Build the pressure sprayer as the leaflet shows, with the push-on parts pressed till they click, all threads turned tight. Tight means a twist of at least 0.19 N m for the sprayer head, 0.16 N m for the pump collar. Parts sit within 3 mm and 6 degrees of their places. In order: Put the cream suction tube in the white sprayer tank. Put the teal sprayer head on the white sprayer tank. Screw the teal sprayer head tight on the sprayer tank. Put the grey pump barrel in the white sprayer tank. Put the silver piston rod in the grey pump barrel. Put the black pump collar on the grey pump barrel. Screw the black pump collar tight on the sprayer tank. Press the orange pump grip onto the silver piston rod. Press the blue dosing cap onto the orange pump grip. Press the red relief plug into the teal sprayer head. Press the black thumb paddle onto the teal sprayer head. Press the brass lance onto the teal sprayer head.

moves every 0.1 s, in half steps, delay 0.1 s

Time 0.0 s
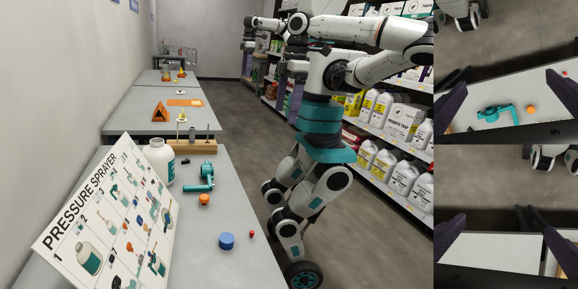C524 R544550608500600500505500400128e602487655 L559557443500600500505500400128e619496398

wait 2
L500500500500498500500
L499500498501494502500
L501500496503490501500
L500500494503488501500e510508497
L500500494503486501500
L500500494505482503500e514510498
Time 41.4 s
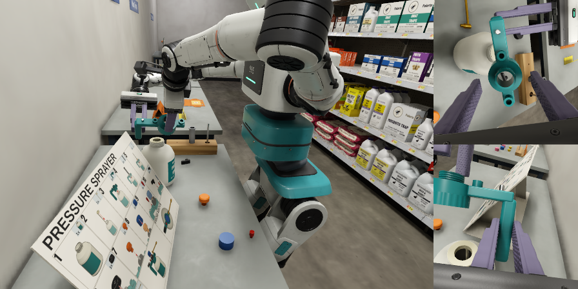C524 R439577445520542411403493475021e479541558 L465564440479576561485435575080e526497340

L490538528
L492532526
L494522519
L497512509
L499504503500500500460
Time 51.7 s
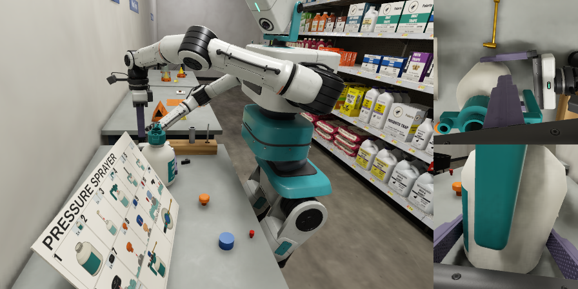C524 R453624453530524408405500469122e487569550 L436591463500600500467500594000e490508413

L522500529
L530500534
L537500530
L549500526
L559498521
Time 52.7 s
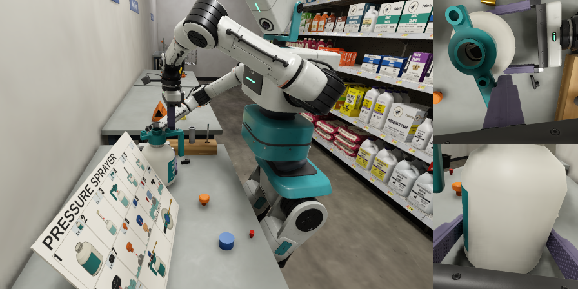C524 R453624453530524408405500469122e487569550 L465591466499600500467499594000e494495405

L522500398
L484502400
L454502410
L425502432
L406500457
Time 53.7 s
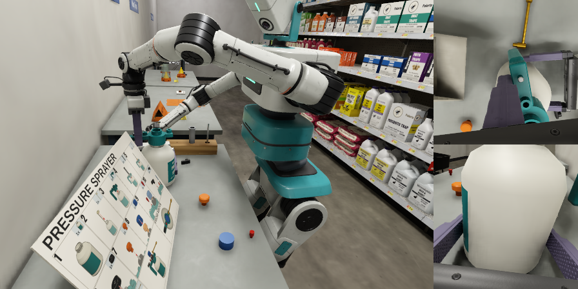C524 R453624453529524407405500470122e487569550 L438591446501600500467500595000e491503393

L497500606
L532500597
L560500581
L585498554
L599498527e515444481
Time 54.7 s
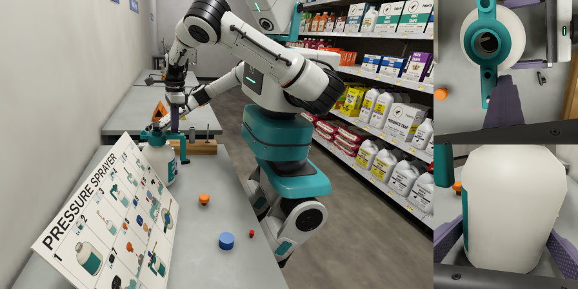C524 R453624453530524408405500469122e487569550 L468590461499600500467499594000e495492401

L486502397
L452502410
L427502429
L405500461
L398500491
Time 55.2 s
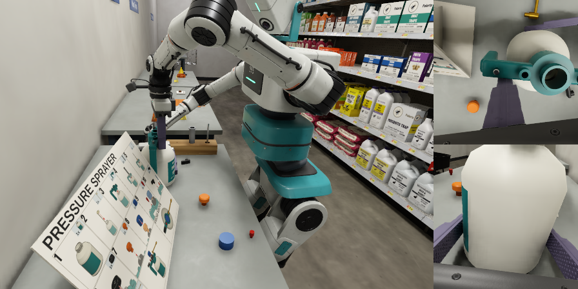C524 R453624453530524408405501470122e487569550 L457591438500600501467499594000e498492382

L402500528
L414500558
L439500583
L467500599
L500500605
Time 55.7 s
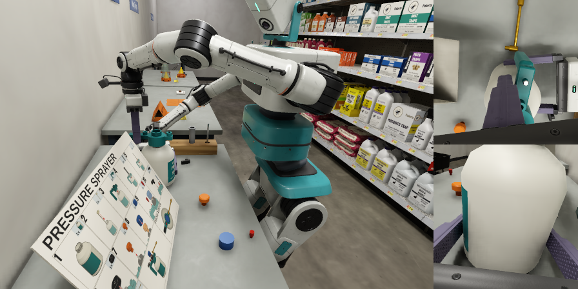C524 R453624453530524408405500470122e487569550 L436591451501600500467500595000e490506399

L532500597
L563500578
L584498557e513456508
L591498527
L589500501
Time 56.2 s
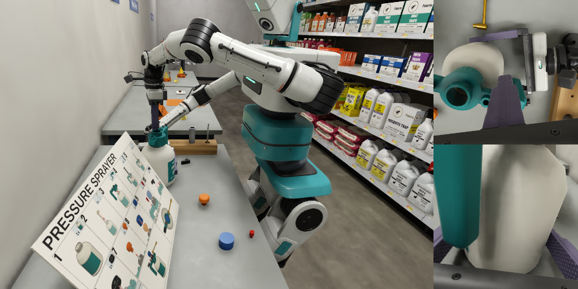C524 R453624453530524408405500469122e487569550 L450591472499600500467500595000e492504413

L574500480
L555496474
L533484479
L515466487499500498540
L496448482499500498540
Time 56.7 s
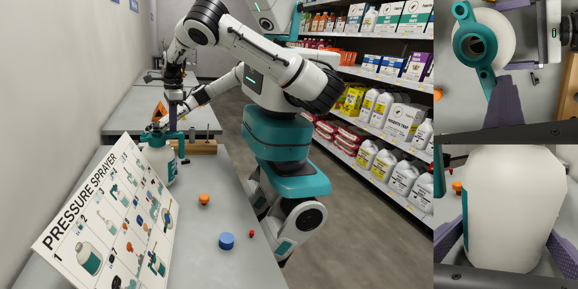C524 R453624453530524408405500469122e487569550 L465588468499600500467499594000e495493405

L481438473499500498540
L459448459499500498540
L449466452499500498540
L450484455500500500540
L462494466500500500528
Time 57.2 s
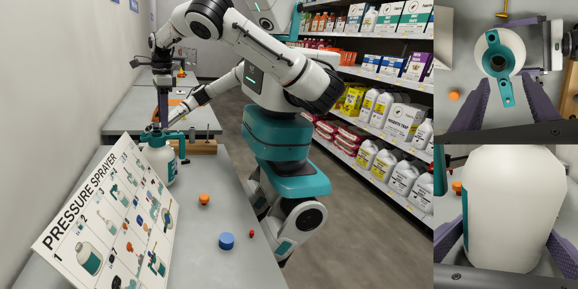C524 R453624453530524408405500469122e487569550 L456576458500600500467500594063e497490398

L479500482
hold
L500500500
hold
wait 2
L501518502501492502500
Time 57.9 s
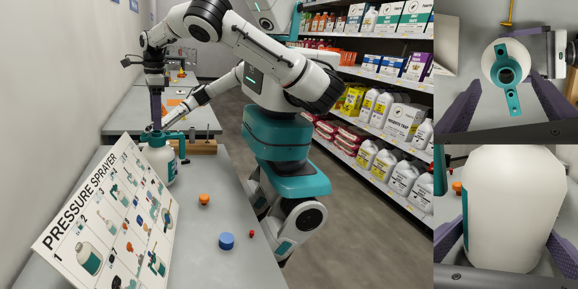C524 R453624453530524408405500469122e487569550 L452575455500600500467500594081e496491396

L501538502501484502500
L501556502500488500500
L498560501
L500554500
L500540500500500500494
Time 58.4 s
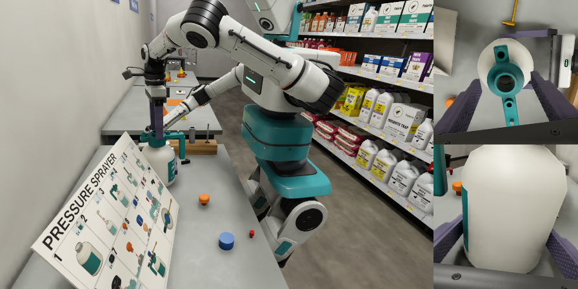C524 R453624453530524408405500469122e487569550 L452586455500600500460500592081e494495397

L500522500
hold
hold
L500500500500500500494
L500500500
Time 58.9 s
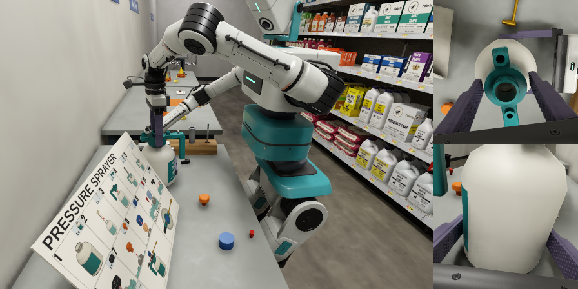C524 R453624453530524408405500469122e487569550 L452591455500600500460500592075e493498397

L500500500500500500494
hold
L500500500500500500494
hold
L500500500500506500494
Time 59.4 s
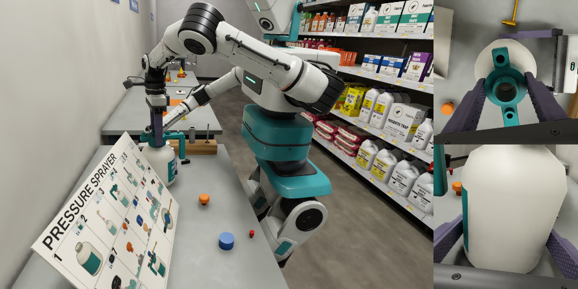C524 R453624453530524408405500469122e487569550 L452592455500600500460500592062e493498397

L500500500500542500500
L500500500500580500500
L500500500500596500500e496512493
L500500500500600500500
L500500500500600500500
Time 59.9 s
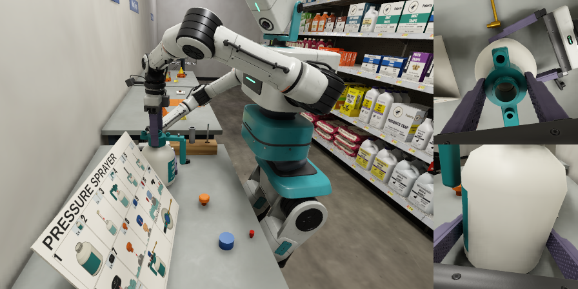C524 R453624453530524408405500469122e487569550 L452592455500600500508500600062e492500396

L500500500500600500500
L500500500500600500500
L500500500500600500500
L500500500500600500500
L500498500500600500500
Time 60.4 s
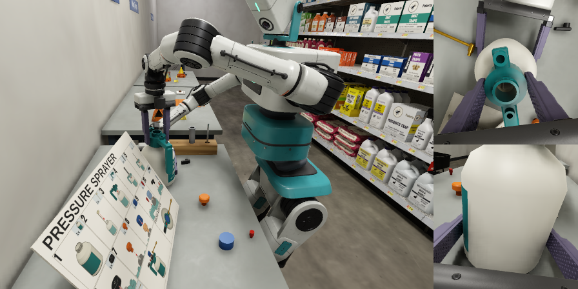C524 R453624453530524408405500469122e487569550 L452592455500600500585500552062e490505393

L500498500500602500500
L503498501500596500500
L503498501500562500500
R503500501499496498505 L503500501500526500500
hold
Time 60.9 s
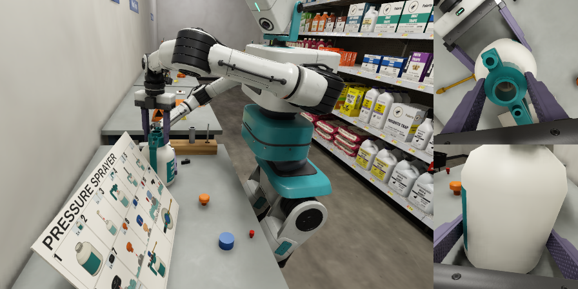C524 R453624453527524407404499472122e487569551 L452592455500600500597500477062e489509391

hold
hold
hold
R502500499499496498510 L502500499500504500510
hold
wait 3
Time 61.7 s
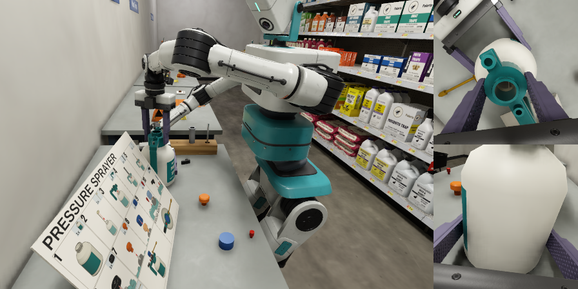C524 R453624453528524407404500471121e487569551 L452592455500600500597500474070e489510391

hold
hold
hold
R495498512 L500480500e503484503
R492494526 L500460500e506474504
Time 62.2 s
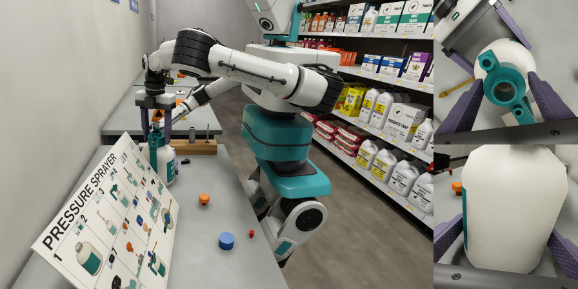C524 R453624453530524407405500470128e487569550 L452592455500600500596500473071e489510391

R491492530 L502446499
R492492528 L506442494
R490492528 L526446469
R490490533 L546458441
R488488540 L561470421
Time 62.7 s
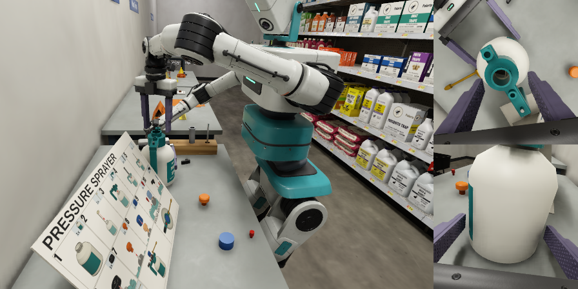C524 R451623460530524407405501470128e487567553 L455578452499600500596501473071e492502387

R484486549501500502500 L570484410
R486482561503498503500 L575494406e552482401
R495474569508496504495 L575498406
R510464581518492509500 L574500404
R525452591523488513500e525426578 L575502406
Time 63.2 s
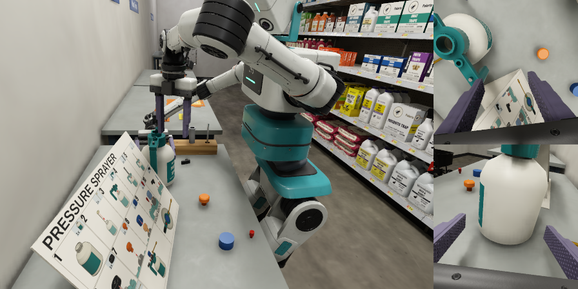C524 R447618475530527409405500469128e488563559 L473574429499600501596501473071e505496361

R536444598528486516500e535414581 L567502415
R542442598531484517495 L556502427
R546442596533482517500 L542504447
R548442596532482515495 L528504464
R550442597532480515500 L515500481
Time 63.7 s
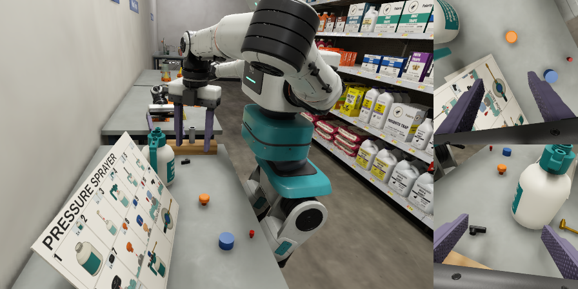C524 R457603500534555424410495456119e499542580 L489574408499600501596501473071e523499340

R552444595532480515495
R551452585530482514500
R549464572526482510495
R542486545519486506500
R531504519514490504495
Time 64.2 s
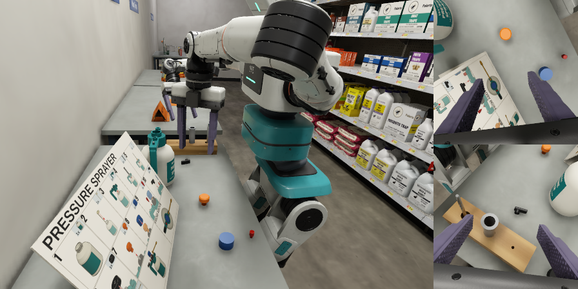C524 R470590524535578448419498442104e515530590 L491574406500600500596500473071e525500339

R516510505
R504504501502498499495
hold
R500500500500500500495
hold
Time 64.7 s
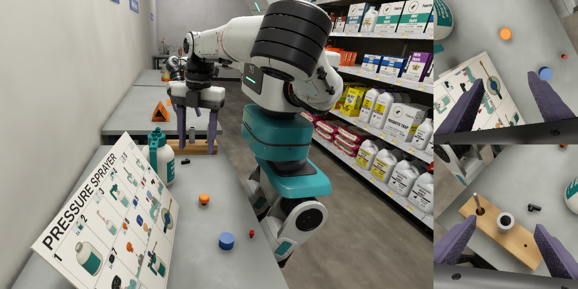C524 R475591527536582455421500438094e517530591 L491574406500600500596500473071e525500339

R500500500500500500495
hold
R500500500500500500495
hold
R500500500500500500495
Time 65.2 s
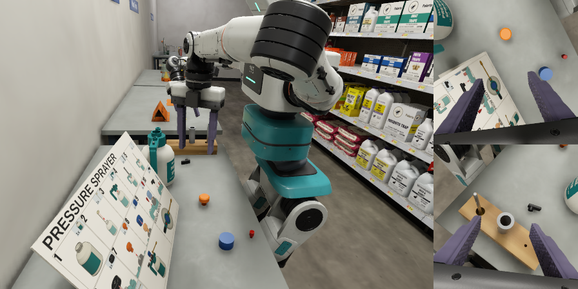C524 R475591527535582455421500438079e517530591 L491574406500600500596500473071e525500339

hold
R499502498500500500495
R506518492500498500500
R512534484500498500495
R515540481
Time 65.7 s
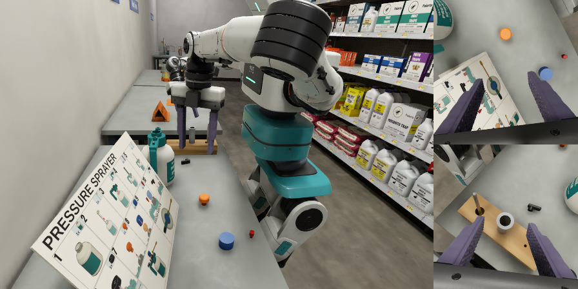C524 R475592526536582455422500438069e517530591 L491574406500600500596500473071e525500339

R517540480500500500495
R515532482
R510524486500500500495
hold
R501504497500500500495
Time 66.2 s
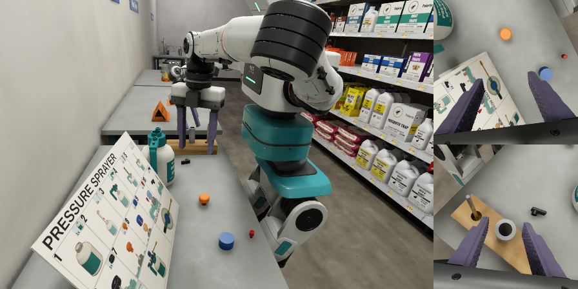C524 R479602521536582455422500437054e516532591 L491574406500600500596500473071e525500339

hold
R500500500500500500495
hold
R500500500500500500495
hold
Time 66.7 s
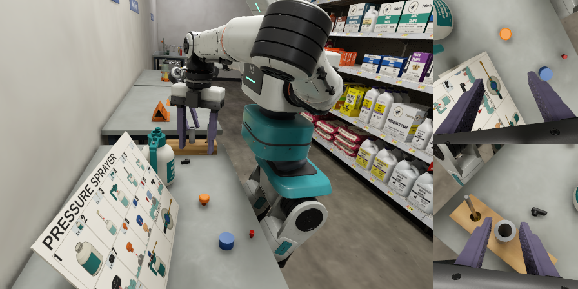C524 R479602521536582455422500437044e516532591 L491574406500600500596500473071e525500339

R500500500500500500495
hold
R500500500500500500495
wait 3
R500500500500500500495
hold
hold
R500480500
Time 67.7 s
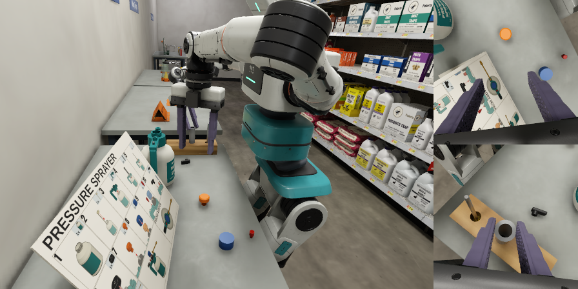C524 R479602521536582455422500437033e516532591 L491574406500600500596500473071e525500339

R500458500
R500444500
R499440498
R496434487500502500500
R489432472500506500500
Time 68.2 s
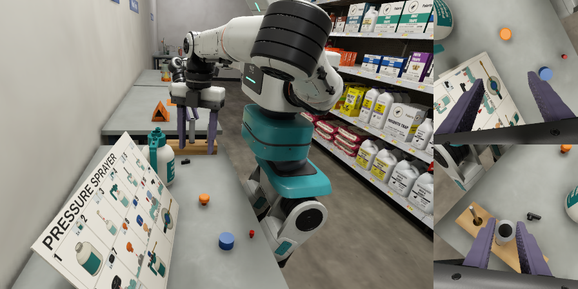C524 R479589521536582455422500438033e518530592 L491574406500600500596500473071e525500339

R480428445500510500500
R471428423500512500500e447488479
R467430410500516500500e436484470
R463432405500518500500e435484462
R462434403498518501500e433482456
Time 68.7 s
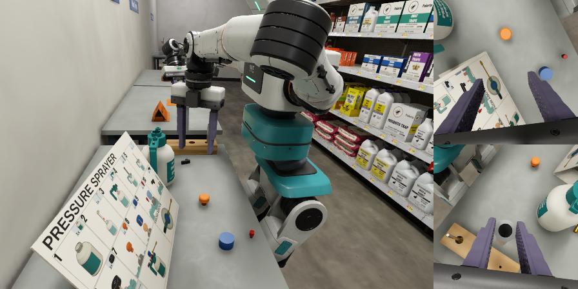C524 R472570502530583453415501447033e507527587 L491574406500600500596500473071e525500339

R462436401498518501500e433474450
R461440399498520501500e433474442 L500500500
R460442397498520501500e438472440
R460444397498518501500
R461448399498518501500
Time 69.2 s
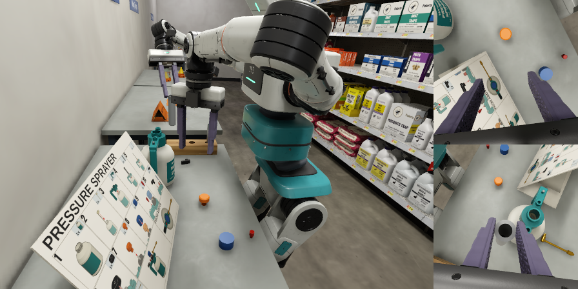C524 R461553475522583448408501462033e488521572 L491574406500600500596500473071e525500339

R463460407498518501500
R470474419498516501500
R477496442498512501500
R484512465498508501500
R493512485498504501500
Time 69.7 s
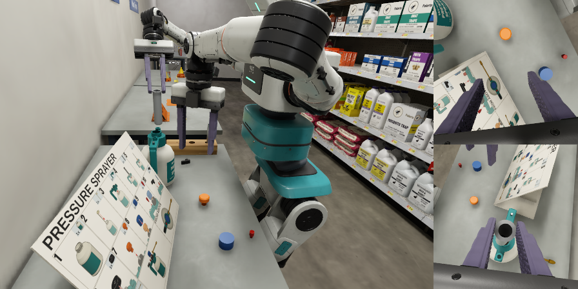C524 R454547454515582445403501475033e477514555 L491574406500600500596500473071e525500339

hold
hold
hold
R497522503
R495544504
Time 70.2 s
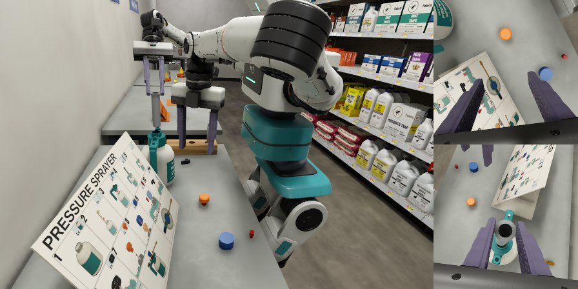C524 R453548453514582444403500476033e476515554 L491574406500600500596500473071e525500339

R497566503
R499580503
R500586500e504530511
R500584500
R500570500
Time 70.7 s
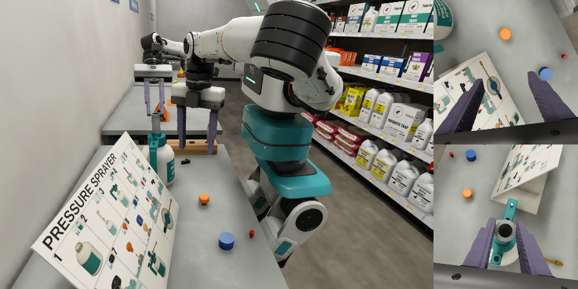C524 R452568453514582444403500476033e477523557 L491574406500600500596500473071e525500339

R500556500
R501542502
R500528500
R500514500
R500504500
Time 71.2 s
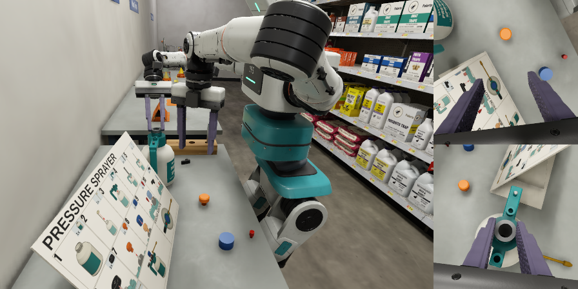C524 R452580453514582444403500476033e477529558 L491574406500600500596500473071e525500339

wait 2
R500502500
R500500500502500499512
hold
R500500500500500500500
hold
